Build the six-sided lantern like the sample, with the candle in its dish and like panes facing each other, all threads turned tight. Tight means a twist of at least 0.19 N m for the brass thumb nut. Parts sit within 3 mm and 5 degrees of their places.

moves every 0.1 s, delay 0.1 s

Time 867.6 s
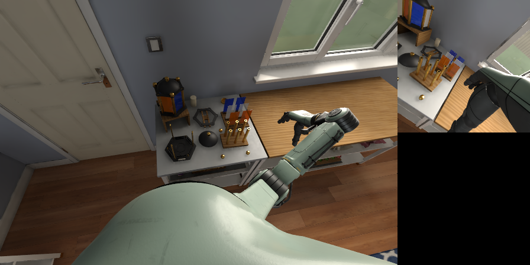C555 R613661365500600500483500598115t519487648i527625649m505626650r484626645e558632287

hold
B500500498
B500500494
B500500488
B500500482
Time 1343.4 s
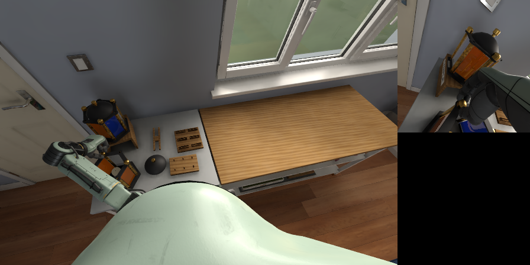C555 R378682348500600501511500599013t510536647i531565650m508572650r486552567e450645273

R501499500500500500500
Rt523533487
R501499500
Rt522533487i496483492m500483491
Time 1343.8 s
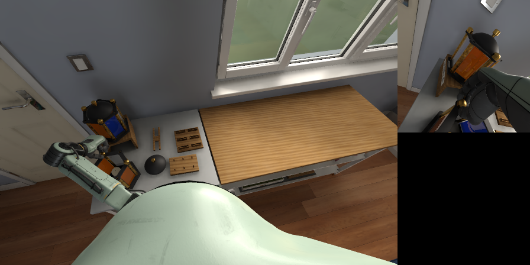C555 R377682348500600501510499600013t516536648i531566650m506570650r486552567e451646273

Rt513532487
Rt490519492i497486494m501485493
Rt489512495i497486494m501486493
Rt489511495i497486495m501486494
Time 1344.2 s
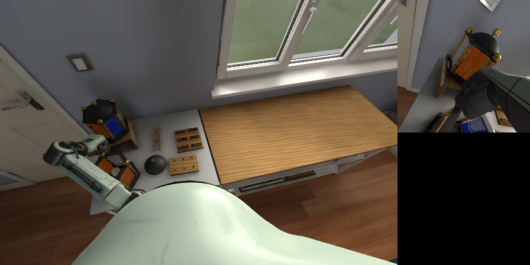C555 R377682348499600501511499599000t534557641i529562649m506566649r486552567e450645273

Rt491506497i498489496m500487494r500500501
Rt490494501i500501499m501497497r501498504
Rt490477505i501512502m501511500r501499506
Rt490472505i502529505m501514501r501497509
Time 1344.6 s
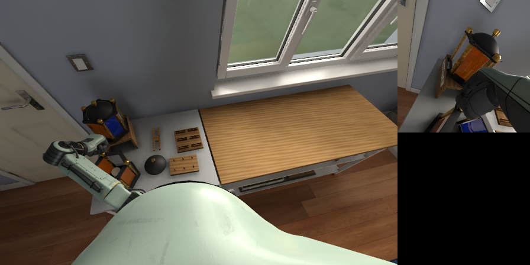C555 R377682348499600501511499599000t533556641i529563649m507567649r486551569e450645273

Rt488469505i501523503m501517501r500499507
Rt487476503i501513500m500510501r500499506
Rt493490502m500504500r500500504
Rt498499502i500499499
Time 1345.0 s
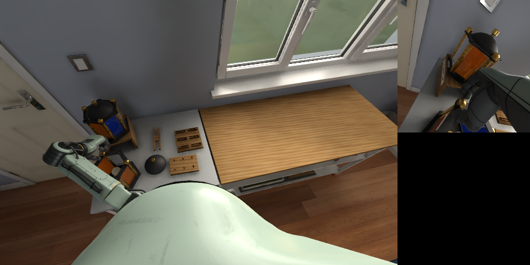C555 R377682348500600501511499599043t519524646i530587652m508584650r487549578e450645273

Rt501504501i500498499
Rt502505500
Rt501503500
Ri501499500
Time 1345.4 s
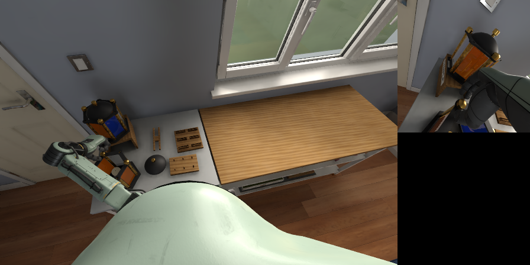C555 R377682348500600501511499599039t519526648i530585651m508584650r487549580e450645273

Rt500501501
R500500500499498500500
R501500500499491499500t500501501i500499499
R502500500500484499500
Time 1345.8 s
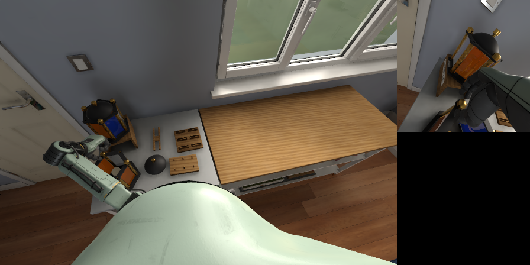C555 R377682348500600500507500600038t519527648i531584651m508584650r487549580e450645273

R502499499500481500500t500501500
R501500500500481500500
R500500500500482500500
R499500500500482501500
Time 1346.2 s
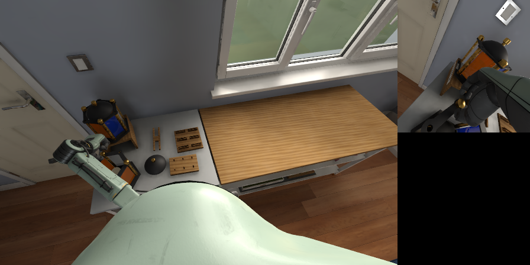C555 R378682348501600500479500598036t520528649i531584650m508584650r487549580e456648273

R500500500500481501500
R500500500500484500500
R500500500500492500500
hold
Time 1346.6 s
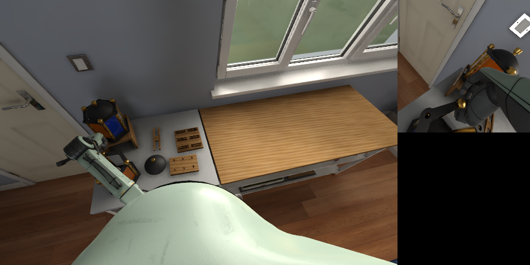C555 R378682348501600501456500590036t520529649i531584650m508584650r487549580e460650273

hold
Rt500503500i500498500m500498500
Rt500505500i500496500m500495500
hold
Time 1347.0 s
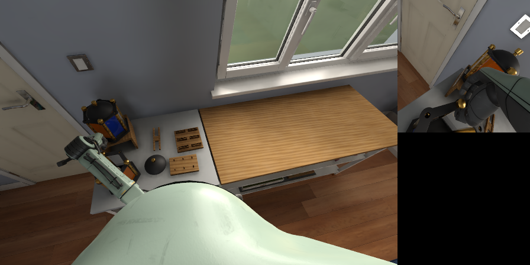C555 R378682348501600500455500590032t520531649i531582650m508582650r487549580e460650273

Rt500504500i500496500m500495500
Rt500499500i500496500m500495500
Ri500496500m500495500
Ri500496500m500495500
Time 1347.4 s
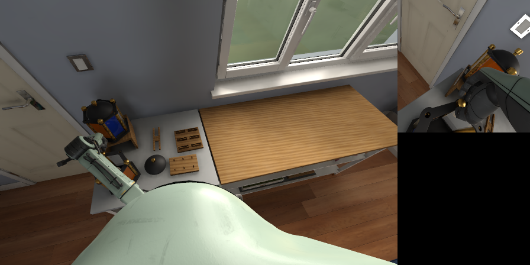C555 R378682348501600500456500590025t520532649i531577650m508576650r487549580e460650273

Ri500496500m500495500
Ri500496500m500495500
Ri500496500m500495500
Ri500496500m501500500
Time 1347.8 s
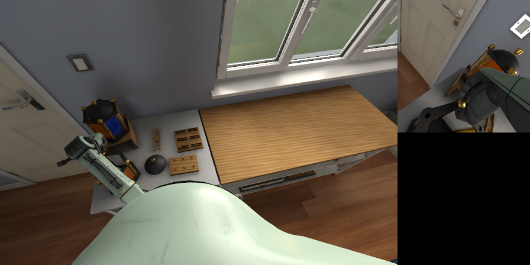C555 R378682348501600500456500590021t520531649i531573650m508571650r487549580e460650273

Ri500496500
Ri500495500m500501499
Rt500506499i499499499m499497499r500500499
Rt501517496i498494497m499491497r500500497
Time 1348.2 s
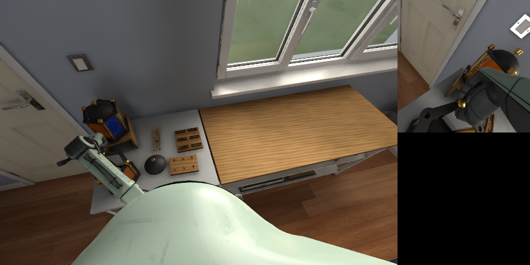C555 R378682348501600500456500590020t520531649i531569650m508571650r487549580e460650273

Rt501521495i498492497m499489496r500500496
Rt502522493i498490496m499489495
Rt502523493i498489496m499488495r500500497
R501499500500503500500t502522493r500500497
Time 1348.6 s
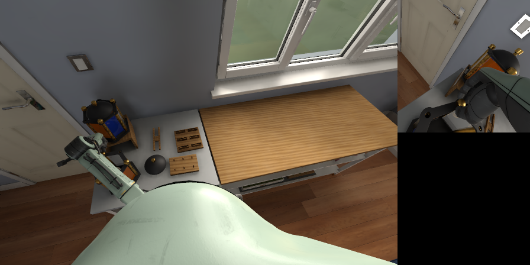C555 R378682348501600500456500590015t520535648i531569649m507570650r487549576e460650273

R501499500499510500500r500500497
R501499500499516500500t502523493i498489496m500488494r500500497
R501499500500519500500t503522493r500501497
R501499500501520500500t504525492i498488496m500486494r500501497
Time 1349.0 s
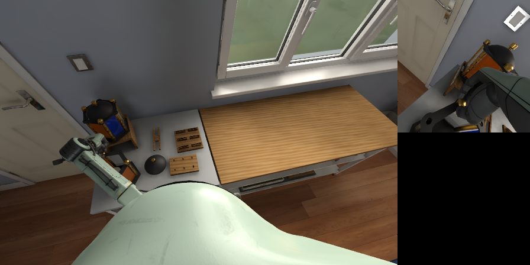C555 R378682347500600500475501597015t517535648i531568649m508570650r487549572e457649273

R501499500500519500500t506528490i497487495m499484492r500501497
R501499500500519500500t508531488i497486494m499482491r500501497
R502499500500519499500t510531488
R502499500500516499500t512531489r499501498
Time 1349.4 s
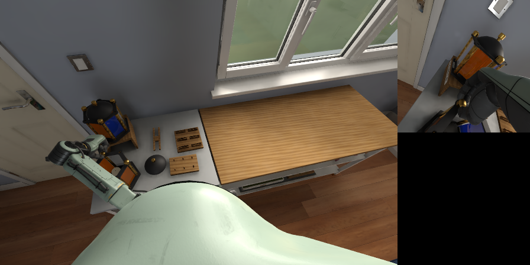C555 R378682347500600500500500600014t513536647i531567649m509571650r487550569e454647273

R502499500500509500500t513531489m498481490r499501499
R502499500
R502499500499501500500t515531489i497489495m497480490
hold
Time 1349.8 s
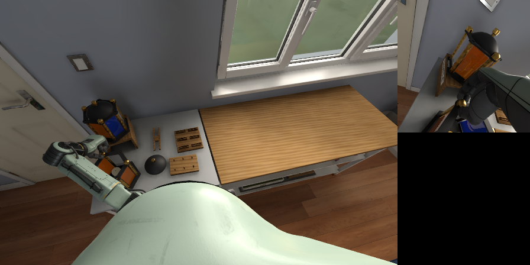C555 R378682348500600500511500599014t513536648i531566649m510571650r486551567e450645273

hold
Rt509519494i498493497m500488494
Rt501503499i499498499m501499499
Rt499499500i500499500m501501500
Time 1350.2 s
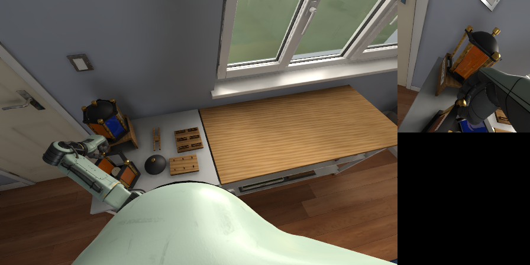C555 R378682348500600500511500599014t514536648i532568649m508570650r486551567e450645274

Rt499499500i499500500m501502500
hold
Rt500499500i499500499m500501500
Rt501497500i500503499m500504500
Rt504493500i500511500m499510500r500498505
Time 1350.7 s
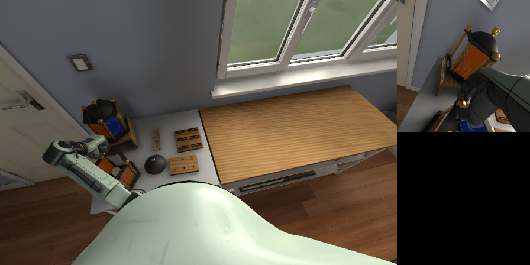C555 R378682348500600500512500599019t512533648i531570649m509573650r486551567e450645274

Rt505493500i501516500m499511499r501497508
Rt505496501i499512501m499507500r501498509
Rt503500501i499505501r500499507
Rt502502501i499500501
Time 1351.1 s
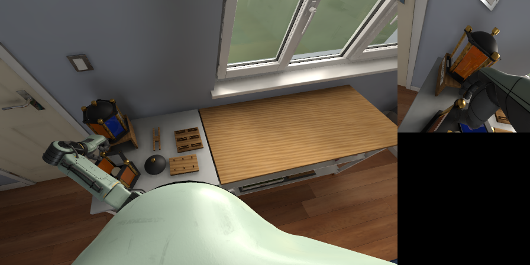C555 R378682348500600500512500599039t518526648i531585649m508584650r487549576e450645274

Rt501502500r500500503
Ri500499500
hold
hold
R500494500
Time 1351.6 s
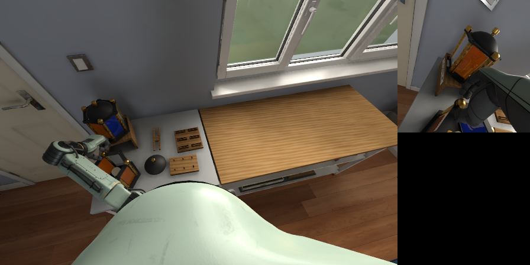C555 R378682348500600500512500599036t519529649i531584650m508584650r487549580e450645274

R501489500
R504487499500497500500
R509488497500494500500
R517492494500490500500
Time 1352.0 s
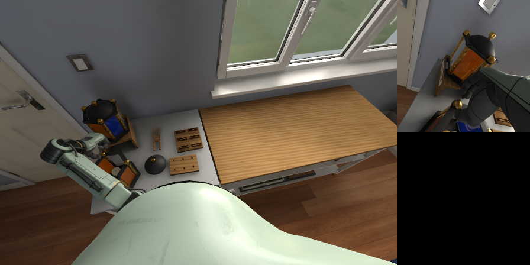C555 R380677347500600500507500600036t519529649i531584650m508584650r487549580e452646273

R523496492500485500500
R527499491500483500500
R529499490500482500500
R529499490500481500500
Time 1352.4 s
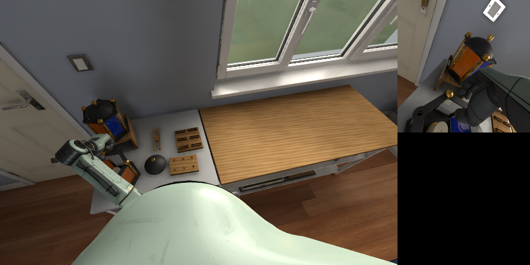C555 R391675343500600500482500598036t519529649i531584650m508584650r487549580e465654268

R529499490500481499500
R529499490499482499500
R528499491499482500500
R525499492500484500500
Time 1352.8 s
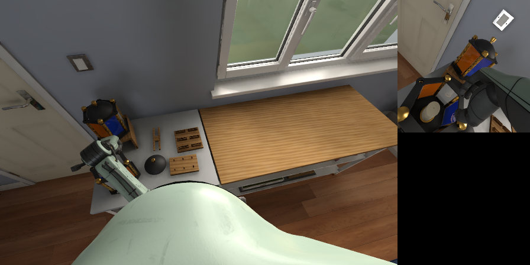C555 R402675339501600500458500591036t519529649i531584650m508584650r487549580e475658264

R522500493500486500500
R515500495499490500500
R509501497499494500500
R504504499
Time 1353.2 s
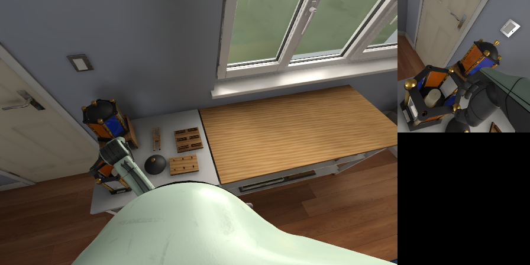C555 R410675336500600500442500581036t519529649i531584650m508584650r487549580e483660260

R501508500
R500511500
R500513500
R500512500
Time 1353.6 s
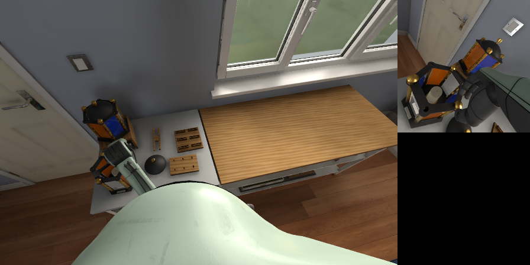C555 R411679336500600500441500581036t519529649i531584650m508584650r487549580e485660259

R500509500
hold
hold
hold
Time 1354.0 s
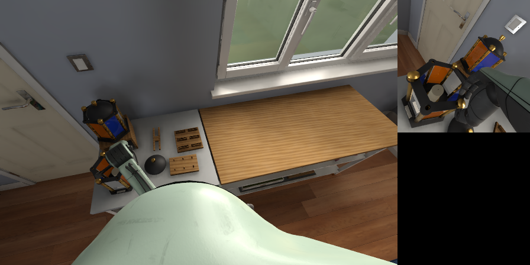C555 R411682336500600500441500581036t519529649i531584650m508584650r487549580e486661258

Rt500503500i500496500m500496500
Rt500505500i500494500m500495500
Rm500494500
Rt500504500i500494500m500494500
Rt500499500i500494500m500494500
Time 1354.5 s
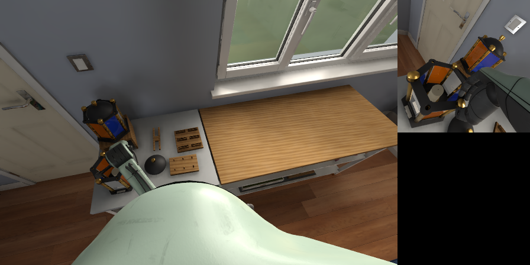C555 R411682336500600500441500581027t519533649i531578650m508578650r487549580e486661258

Ri500494500m500494500
Ri500494500m500494500
Ri500494500m500494500
Ri500494500m500494500
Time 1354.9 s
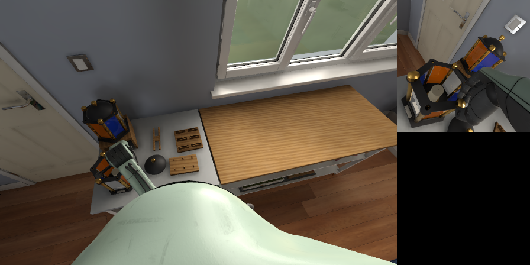C555 R411682336500600500441500581020t519532649i531571650m508571650r487549580e486661258

Rt501507499i499496499m500497498
Rt502520495i498491496m499492495r500500497
Rt503531490i497486493m499487492r500500496
Rt504533488i497484493m499485492
Rt504533488i496482493m499484492r500500497
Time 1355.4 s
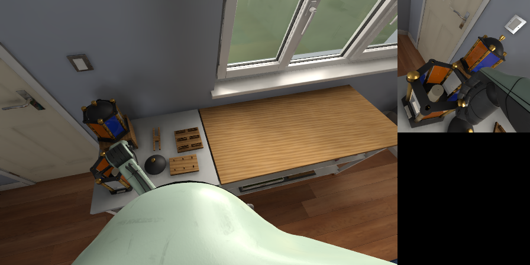C555 R411682336500600500441500581015t519535648i531569650m508569649r487549577e486661258

R500499500500504500500r500500497
R500500500500512500500r500500497
R501500500500517500500r500500497
R501500500500519499500r500501497
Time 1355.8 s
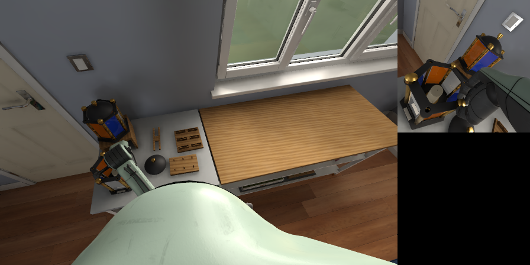C555 R411682336500600500448500585014t517535648i530568650m507569649r487549573e486661257

R501500500500519499500
R502500500500519500500t508532488r500501497
R502500501500519500500
R502499500500519499500
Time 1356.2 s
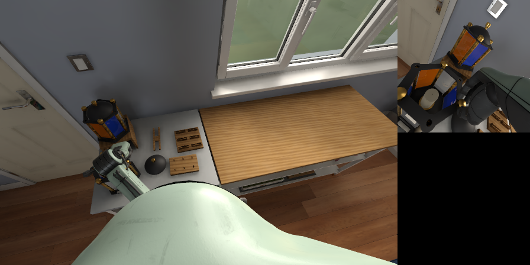C555 R411682336500600500474500597013t514536648i530567650m507569650r487550570e483660257

R502499500500519499500t510532488i497484493m500483492r500501498
R502500501500519500500
R502499500500515500500
R502499500500508500500t513532489r500501500
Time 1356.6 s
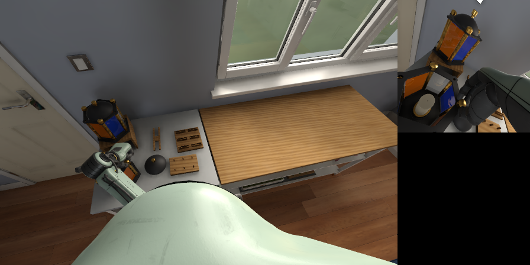C555 R411682336500600500502500600013t513536647i531566649m507570650r487551567e479659259

hold
hold
R501500500500500500500t514532488m500482491
hold
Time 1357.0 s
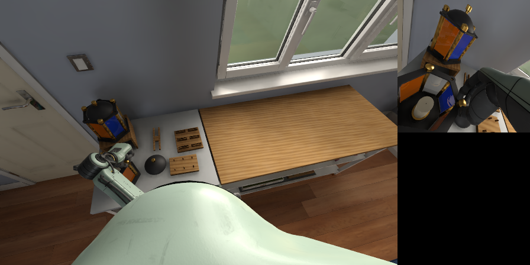C555 R411682336500600500508500600012t513536647i531566649m507570650r487552567e478659259

Rt515532488
hold
R500500500500500500500
hold
Rt515533488
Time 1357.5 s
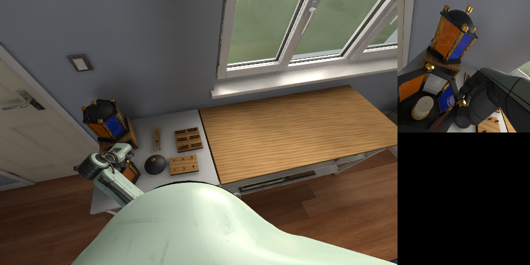C555 R411682336500600500507500600013t514536648i532567650m508570650r487552567e478659259

hold
Rt515531489
Rt506516496i498493497m499491496
Rt498500500i500501500m500499500
Rm500501500
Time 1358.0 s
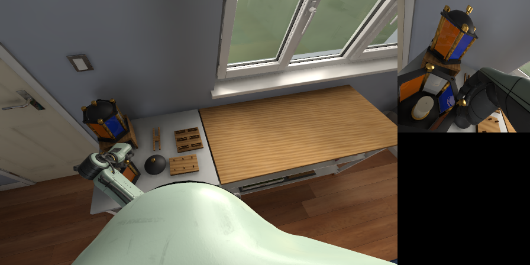C555 R411682336500600500507500600015t516535648i532567650m508570650r487552567e478659259

Rt499500500i500501500
Rt499500500m500501500
Rt499499499i500501500m500501500
Rt500496499i500506500m500506500r500499501
Rt503493500i500514500m500511499r500498506
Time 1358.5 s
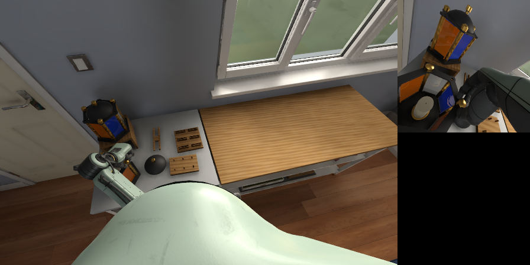C555 R411682336500600500508500600020t514532648i532570650m508574650r487551568e477659259

Rt504492500i500517499m500513499
Rt504496501i498514500m500507500r500499506
Rt502500501i498505500r500499506
Rt501503500i499498500m500499500r500499506
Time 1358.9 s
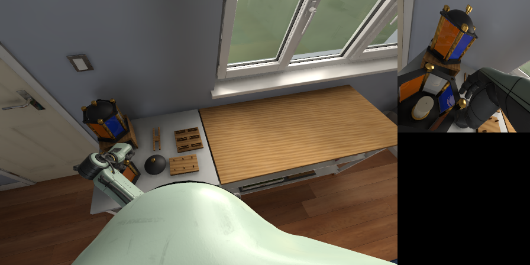C555 R411682336500600500508500600041t518526648i531587649m508585650r487549574e477659259

Rt501503500i500496500
Rt501503500
Rt501501500
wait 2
R500496500
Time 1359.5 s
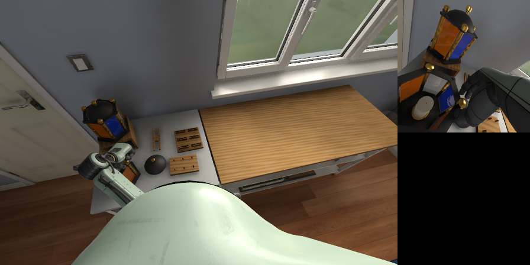C555 R411682336500600500508500600036t519529648i531583650m508584650r487549579e477659259

R501490500499501500500
R502487501
R504486503500499499500
R512488508500497499500
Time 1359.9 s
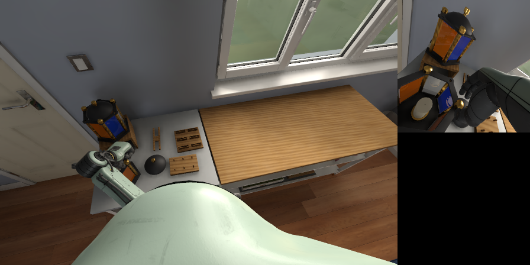C555 R412678336500600499509501600036t520529648i531583650m508584650r487549579e476659260

R522491514500495500500
R527494516500494500500
R527496516500494500500
R522503514500494500500
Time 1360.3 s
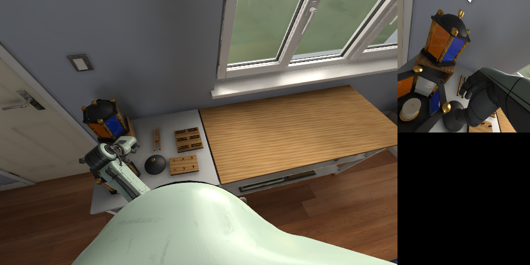C555 R420674341501600499502501600036t520529648i531583650m508584650r487549579e479659261

R516513510500494500500
R515525510501493500500
R518536512501492500500
R520540512500491500500
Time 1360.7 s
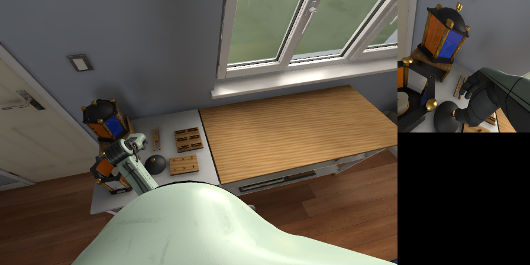C555 R428680347501600499492501600036t520529648i531583650m508584650r487549579e486661259

R519538511500492500500
R514532508501494500500
R507527504
R502520501501499500500
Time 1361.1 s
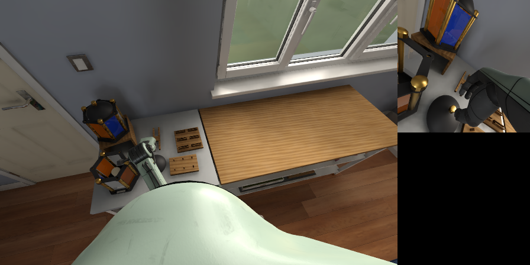C555 R436696351501600499480501598036t520529648i531583650m508584650r487549579e492662254

R500512500
R500505500
hold
hold
